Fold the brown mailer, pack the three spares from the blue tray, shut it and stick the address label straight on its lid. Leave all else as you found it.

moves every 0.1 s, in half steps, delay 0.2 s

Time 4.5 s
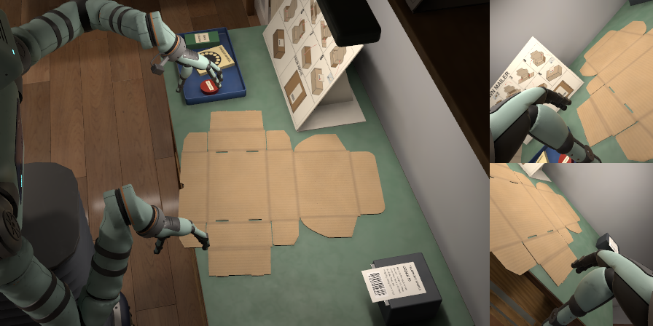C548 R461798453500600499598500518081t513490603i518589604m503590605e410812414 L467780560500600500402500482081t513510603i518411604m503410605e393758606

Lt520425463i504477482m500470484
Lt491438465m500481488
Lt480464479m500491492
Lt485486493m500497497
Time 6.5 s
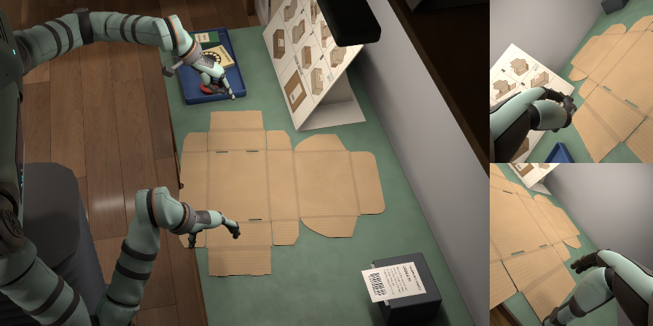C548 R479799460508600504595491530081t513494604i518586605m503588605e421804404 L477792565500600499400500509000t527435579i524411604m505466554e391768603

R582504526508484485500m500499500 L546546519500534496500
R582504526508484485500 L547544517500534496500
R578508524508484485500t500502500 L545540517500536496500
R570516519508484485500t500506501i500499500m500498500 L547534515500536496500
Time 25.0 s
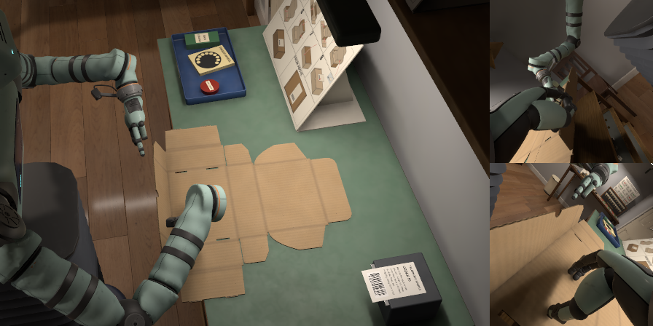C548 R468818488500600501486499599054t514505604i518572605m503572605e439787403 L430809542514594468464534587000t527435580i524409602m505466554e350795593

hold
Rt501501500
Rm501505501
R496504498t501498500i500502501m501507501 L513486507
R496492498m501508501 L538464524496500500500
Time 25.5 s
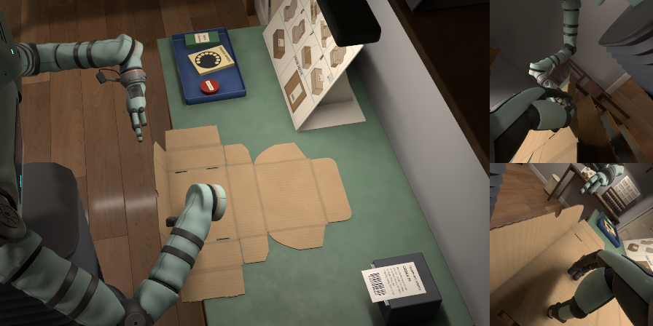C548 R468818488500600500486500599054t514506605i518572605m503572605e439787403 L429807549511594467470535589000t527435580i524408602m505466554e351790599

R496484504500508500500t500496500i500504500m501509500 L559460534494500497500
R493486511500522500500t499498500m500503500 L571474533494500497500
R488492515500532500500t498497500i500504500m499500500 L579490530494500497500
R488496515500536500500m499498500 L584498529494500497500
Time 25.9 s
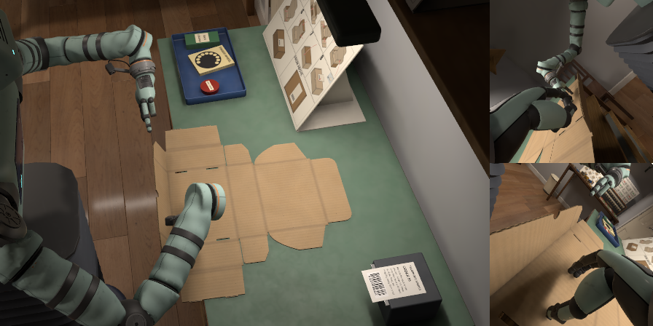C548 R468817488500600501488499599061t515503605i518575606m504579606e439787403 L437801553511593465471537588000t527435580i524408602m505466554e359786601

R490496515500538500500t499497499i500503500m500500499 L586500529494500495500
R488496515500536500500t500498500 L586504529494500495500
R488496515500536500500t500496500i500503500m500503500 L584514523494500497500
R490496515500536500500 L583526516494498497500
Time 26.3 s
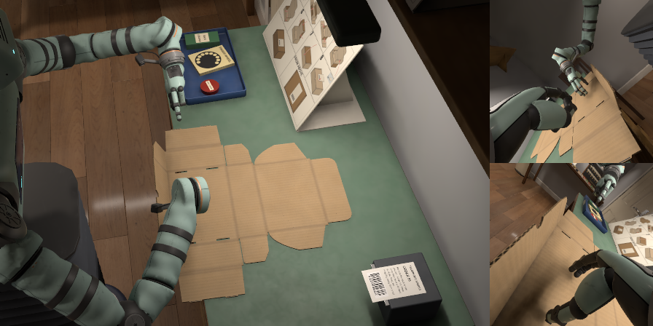C548 R466816492500600500515500599066t513500605i518579605m503579606e438788403 L456800560512591460472542586000t527435580i524408602m505466554e376785600

R490496515500536500500t500496500i500504500m500504500 L583534514494498495500
R488496515500536500500i500502500 L583538512496500496500
R489498513500532500500t500498500i500502500m500503500 L572542507496500498500
R491502511500528500500t500499500i500501500e485520525 L552548499498498498500
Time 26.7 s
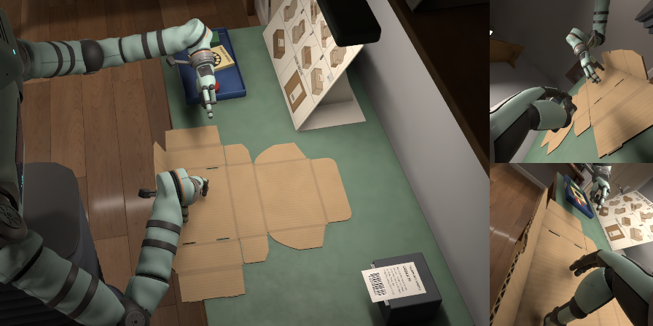C548 R464816496499600500541500591074t513496605i518583605m503582606e437791406 L475806565514588454473548584000t527435580i524408602m505466554e394783593

R493506507500520498500i500501500e484520518 L531538495
R494512503501508494500e487514505 L510516497
R492512499503502486500
R492504497507500475500
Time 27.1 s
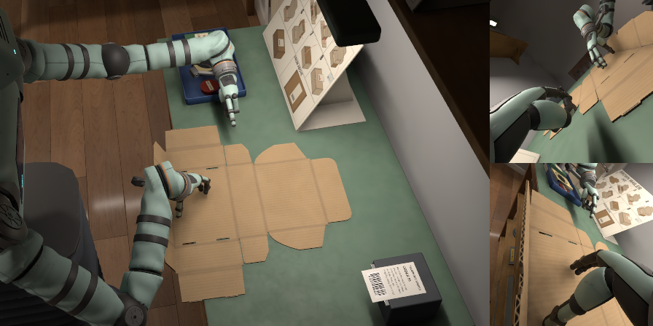C548 R463817499500600500560500580079t513494605i518585605m504585606e434795411 L488815566515586452473551582000t527435580i524408602m505466554e410779583

R492498495505500466500 L496498496500500500500
R490498495506500464500
R490498497508500465500
R490500497508500465500 L498496498
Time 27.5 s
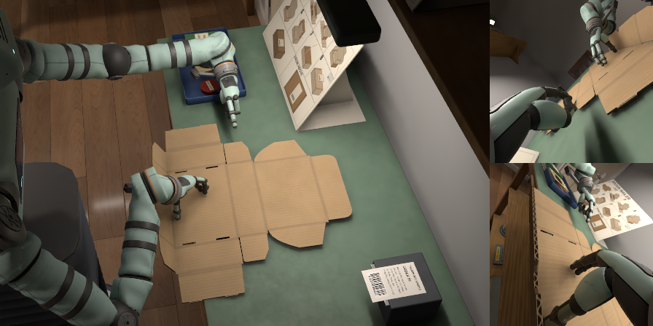C548 R462818499517599503559487579079t513493604i518585605m504585606e429799409 L488816566515587452473550582000t527435580i524408602m505466554e411778582

R490502497508498463500
R492502495508498463500
R494500495507500473500
R496500498503500486500
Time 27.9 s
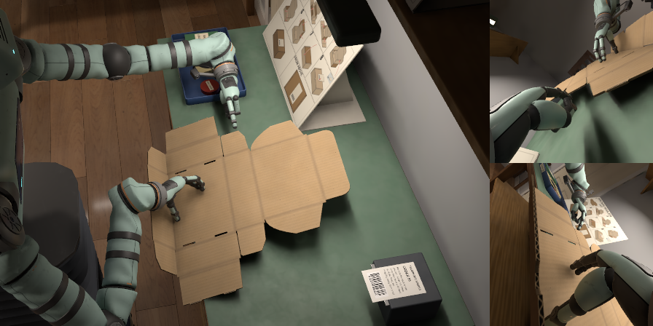C548 R461817499542590508553468578079t513493604i518585605m504585606e423803405 L488816566515587452473550582000t527435580i524408602m505466554e411778582

hold
hold
hold
hold
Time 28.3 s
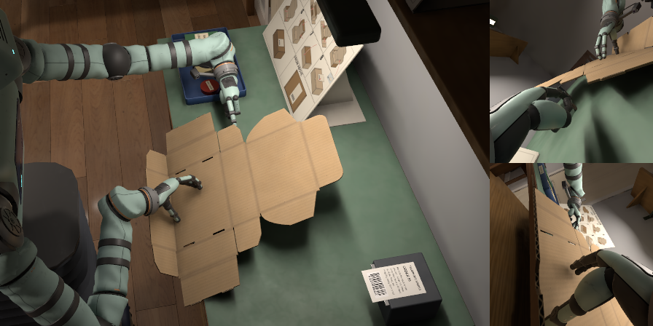C548 R460817499553584510549460577079t513493604i518585605m504585606e420804403 L488816566515587452473550582000t527435580i524408602m505466554e411778582

hold
L496494496
hold
Rt500501500
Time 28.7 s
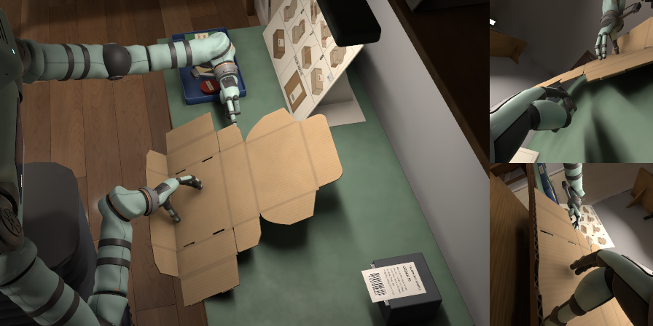C548 R460817499553584510549460577079t513493604i518585605m504585606e420804403 L488816566515587452473550582000t527435580i524408602m505466554e411778582

hold
hold
L505498472500506500500
L513498447500512500500
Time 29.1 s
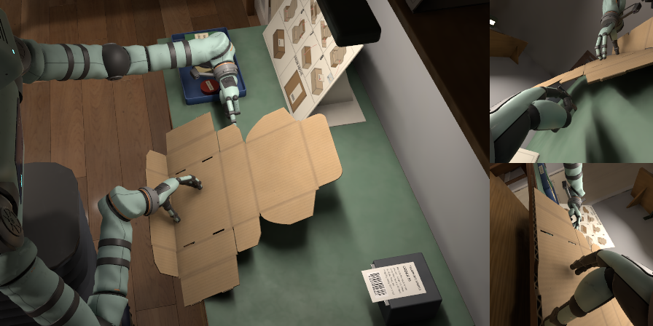C548 R460817499553584510549460577080t512493604i518585605m504585606e420804403 L488816566515587452473550582000t527435580i524408602m505466554e411779582

L516498437500514500500
Rt501502501 L516498437500514500500
L516498437502514500500
L514498439502512500500
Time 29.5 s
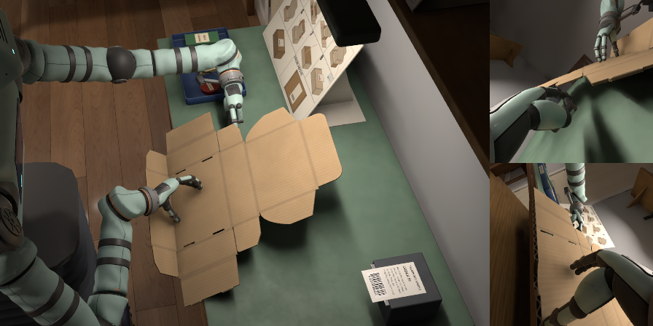C548 R460817499553584510549460577080t513493604i518585605m504585606e420804403 L490816557512586451479550584000t527435580i524408602m505466554e415777577

L514496439500512498500
R500498498500500502500 L514496443500512498500
R504498500499500514500 L506496462500508500500e545446450
R508500501495498528500t500501500 Le520472478
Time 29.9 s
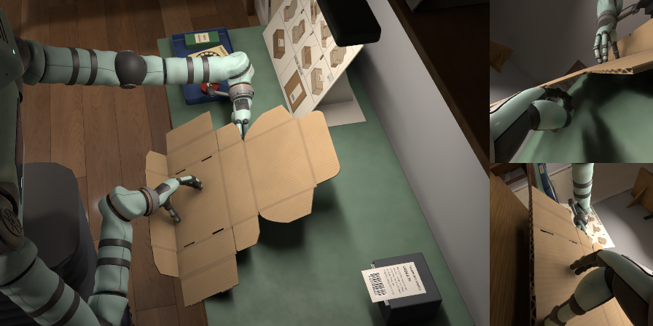C548 R460817498553584510549460577079t513494605i518585605m504585606e420804403 L494816543507586450488550586000t527435580i524408602m505466554e424773567

R508502501492498535500
R510502503492500537500t499501500 Li500501501
R510506503492500539500t499500500e534478520
R510512501490500539500t499499500e534476518 Li501499500e493510505
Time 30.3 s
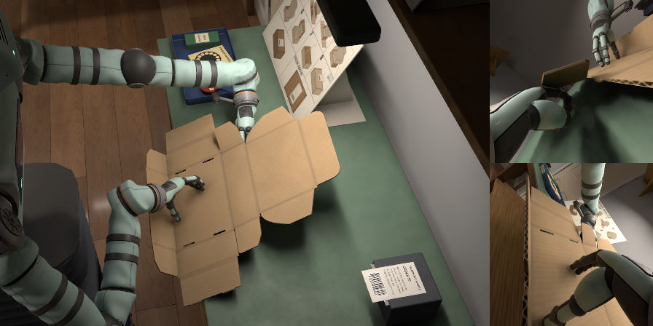C548 R461817498538592508554471579078t513494605i518585605m503586605e424803406 L495817539505586450491550586000t527435580i524408602m505466554e429766561

R510516499490500539500t500499500 L488494497i501498499
R508518501490502537500 L475492493i501498499
R502516502484502517500 L465488492
R496510502477500492500m501501503 L463484492i502496498
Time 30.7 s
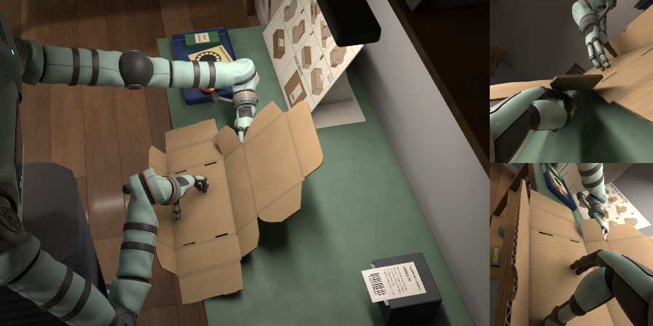C548 R462817499512599504559490580079t513494605i518585605m503585604e430798409 L495817538505587450491550586000t527435580i523412604m505466554e426771564

R494508501474500477500 L463484492
R494510501475502473500 L465488492i502495498
R494510501475500471500 L465494492i502494498
R496508502475500471500 L464500494t501499498i502495498
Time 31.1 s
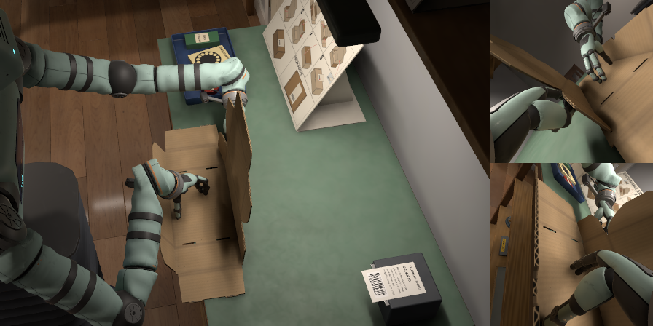C548 R462818499515598491560498580079t513493604i518585605m504585606e433797414 L487815537505587450491550586000t527435580i524410603m505466554e414784572

R498508500482500482500m500504499 L466506495
Rt500506501i501495501m500501499 L468508495
R500510496494502501500t500511502i501491502m500499499 L476508496t502500499i503499499
Rt501515503i502488503m500496500 Li503500500
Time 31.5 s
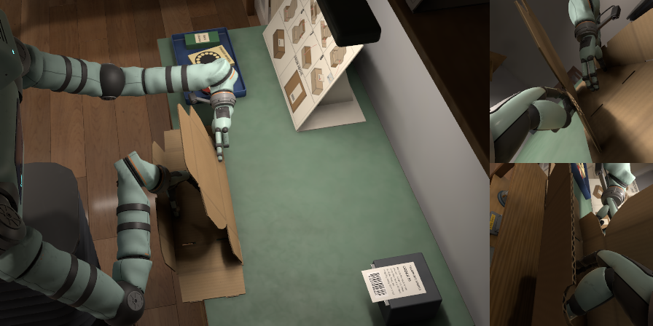C548 R462818500534591477560498580081t512493604i516587605m504587607e433798419 L480815536505587450490550586000t526434579i523406601m505466554e407790575

Rt502510502i502490503
Rt502505501i502492502m500499500
Lt503501501i503502501
hold
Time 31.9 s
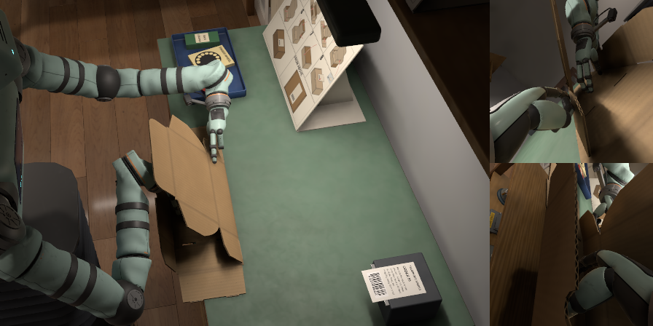C548 R461818500534591477560498580073t510500606i516587605m504585606e433798420 L478816536505586450490550586000t526434578i524405601m505466554e404791576

Rt502502501i502493502m500501500 Lt503501502i503503501
Rt502500500i502494502 L498500498
Rt502499500i502495502m500502500 L520496504506500499500
Rt502500500i502494502m500501500 L549492513512500499500t503501501i502503501
Rt502503501i501494502 L560500524514498501500i499502500
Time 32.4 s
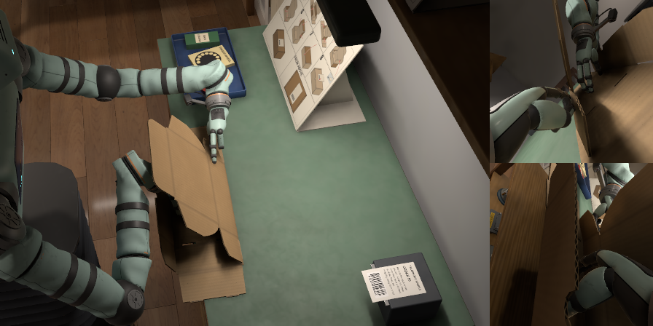C548 R461818500534591477560498580074t510500606i515587605m504585606e433798420 L478816536505586450490551586000t527434579i525406601m505466554e404791576

Rt502508501i501491502m500498500 L555514536514498501500t499501500
Rt502512501i501489502m500496500 L531516549514498499500i498500500
L506510561514496499500t498500500i499500500
Rt502507501i501491502m500499500 L488500559514496501500i499499500
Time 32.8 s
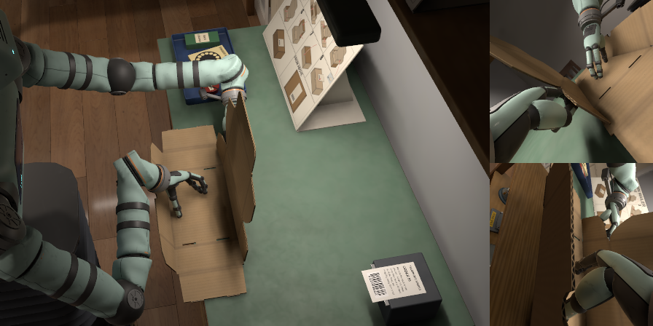C548 R462818500534591476560499580074t511499606i517586605m504586606e433798420 L489817541504590457489543589000t530435580i525409602m505466554e417781572

Rt503501501i501494502 L475492546510498501500
Rt503498500i501496501m500502500 L466482519506500501500
Rt503495500i501497501 L459474492
L459472470
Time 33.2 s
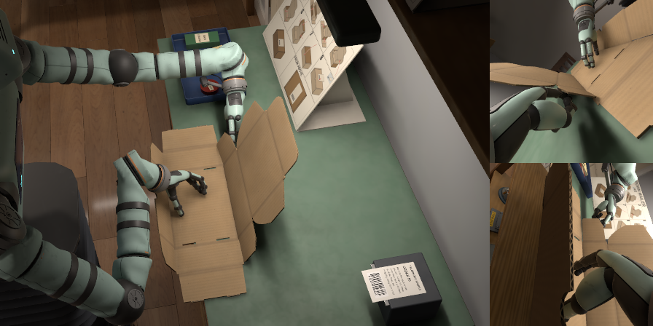C548 R462818500534591476560499580067t510504606i517585606m504583606e433798420 L488818554505594465487535593000t528435580i524408602m505466554e415778576

Rt503495499i501498500m499502499 L466474456
Rt503498500i501497501m500501500 L479478448i501499500
Rt503500500i501496501 L490486443
Rt503499500i501497500 L499492446i502497499
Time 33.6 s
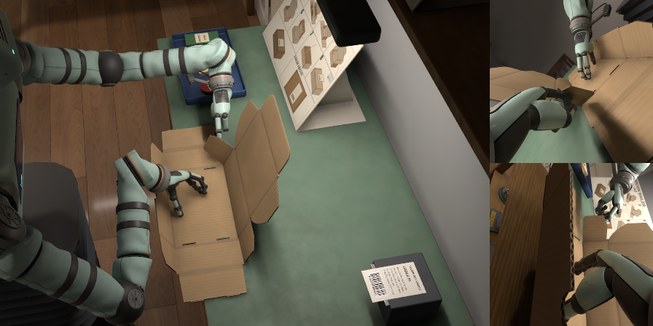C548 R462818500534591476560499580071t510501606i516584606m504585606e433798420 L480813549505594467487534593000t528435580i523409602m505466554e406785582

Rt502501500i501496501m500499500 L507498454
L507500473i501497499
Rt502499500i501497501 L503500490i500497499
Rt502497500m500501500 L500498496
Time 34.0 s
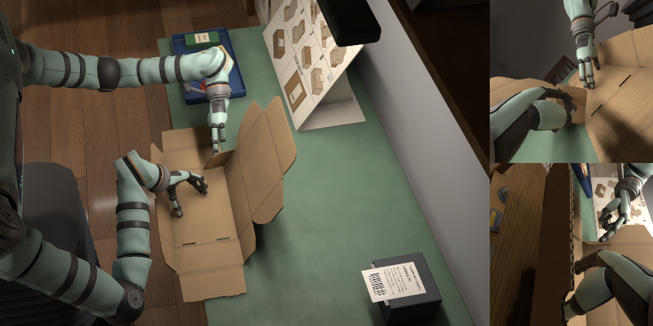C548 R462818500534591476560499580072t510500606i516585605m504585606e433798420 L479811538504594466487534593000t528435580i525409602m505466554e406787580

Ri502498501
Rt502496500
Rt502499500
Rt502504501i501495501m500499500
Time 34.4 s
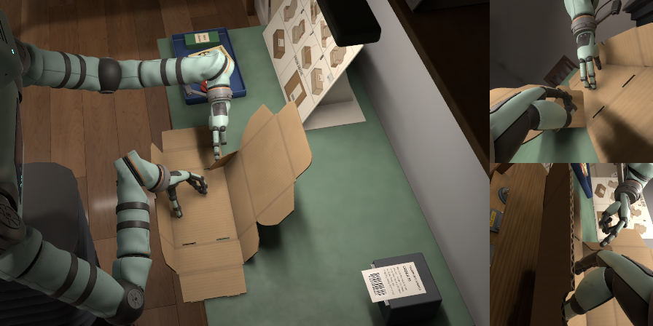C548 R462818500534591476560499580074t511499606i516585605m504585606e433798420 L479811537504594466487534593000t528435580i525407602m505466554e406787579

Rt502509501i501492501m500497500 L502500500
Rt502510501i501491502 Li499500500
Rt502507501i501492502 Li499500500
Rt502503501i501494502m500501500
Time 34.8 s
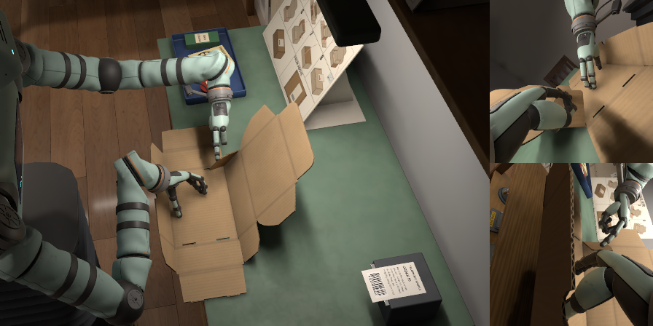C548 R462818499534591476560499580073t511499606i516585605m504584606e433798420 L480812537504594466487534593000t528435580i525406601m505466554e406787579

Rt502500500i501496501 Li499501500
Rt502497500i502497501m500503500 L496492502
Rt502498500m500502500 L489478511500498500500i499501500
L482468518500496500500i500501500
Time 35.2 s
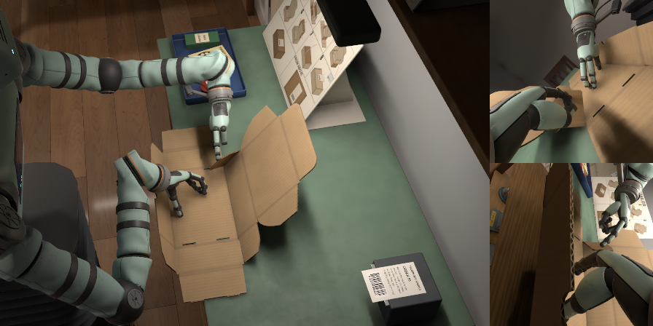C548 R462818500534591475560499580071t510500606i516584606m504584606e433798420 L480811537504594466487534593000t528435580i524407601m505466554e406787579

R500508496t502502501i501496501m500499500 L480464522500494500500
R500502496 L480464522500494500500
R500490496t502499500i501498501m499500500 L478466522500496500500
R503482494500494504500t502494499i501503499m500501500 L472474517500496500500
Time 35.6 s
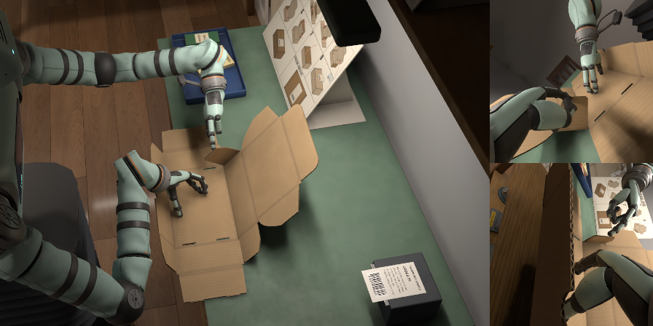C548 R462818500534591475560499580072t511500606i516584606m504585606e433798420 L476805542506594466484534593000t528435580i524409602m505466554e403786584

R507482489501482510500i501504499 L459484510
R510486485503474514500t500497499i501501499m500498500 L447492505500496500500
R512490485504472517500t500504501i500498501m500499500 L443498504500496500500
R514492485504472517500t500499500i500501500m500500499e523466456 L443498504500496502500
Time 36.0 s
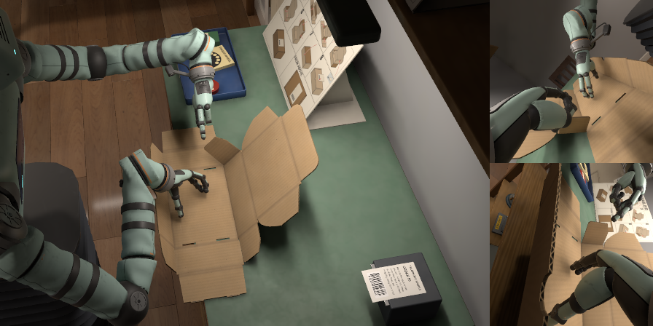C548 R463816498531593478553502585077t513495605i517585606m504586606e435796418 L469801546507594467482534592000t528435580i524408602m505466554e396786590

R512494483504470517500t500502500i500498500m500501500 L445498505500496502500
R510496481506470517500t500508501i500494501m500497500 L445498503
R508500479506472517500t500498499i500502499m500499500 L443500504500498500500
R508500479504472517500t500500499i500499499m500496500 L443500504498496500500
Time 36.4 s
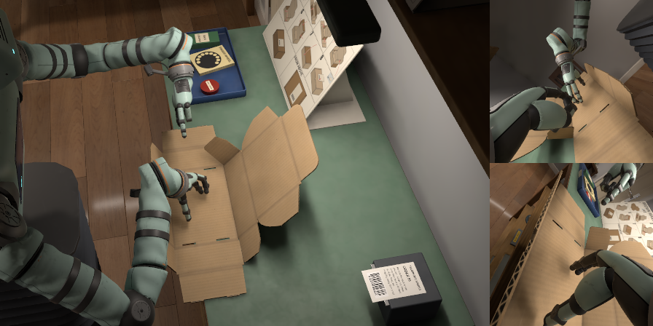C548 R466815495523597488532505595073t513497605i518582606m504585605e439789409 L457801547508594467478534591000t528435580i524408602m505466554e384788595

R508500479504470519500t500499499i500499499m500495500 L445504503500496500500
R508500479504470519500t500503500i500496500 L446508501500496502500
R506500479504472517500t500504500i500496500m500495500 L448512501500496502500
R506500481505474515500i500496500m500495500 L448514499500496500500
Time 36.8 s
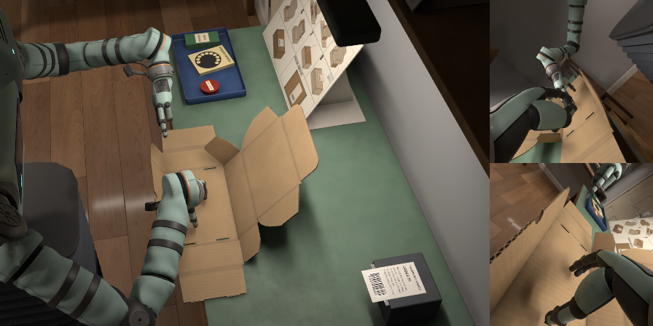C548 R467815491512599495509504599068t513499605i518580605m504580605e441784402 L444802548510594467475534591000t528435580i524408602m505466554e371789598

R506504484505476513500t500503500i500496500m500495500 L448516499500496500500
R503510486503482510500t500503500i500496500m500496500 L456514500
R501518492501490506500 L476506500
R500520496t500503500
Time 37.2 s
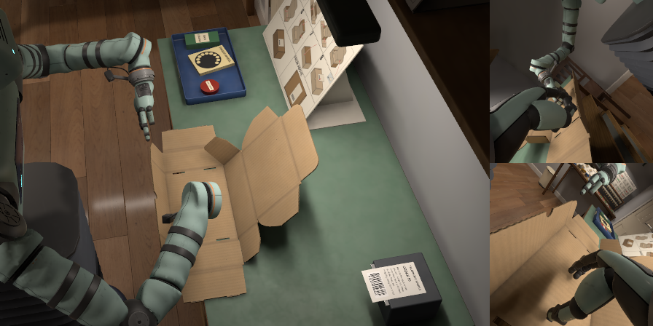C548 R469817488501600500490500599059t513503605i517575605m504574605e442782400 L433806548511594468472534590000t528435580i524408602m505466554e357791598

Rt500513500i500492500m500495500
Rt501524498i500485499m500492499 L500498498
Rt501527497i500484499m500491499
Rt501523496i500490498m500495499
